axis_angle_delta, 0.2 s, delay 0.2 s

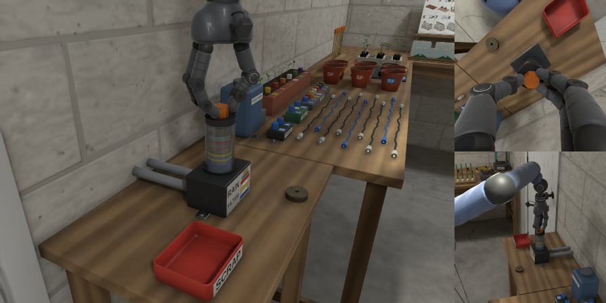R 697 50 210, 0 1 -100, 39 92 1, 20, tips 0 -22 176, 15 20 178, -15 21 177. Camera 272 492 398, 61 -67 -42, -73 -68 2

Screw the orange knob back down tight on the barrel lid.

position: 0.0 0.0 0.0; rotation: 0.00 0.00 1.00 7.3; gripper: 0.5; thumb: 0.0 2.0 -0.9; index: 0.0 -1.3 -0.5; middle: 0.0 -1.4 -0.6
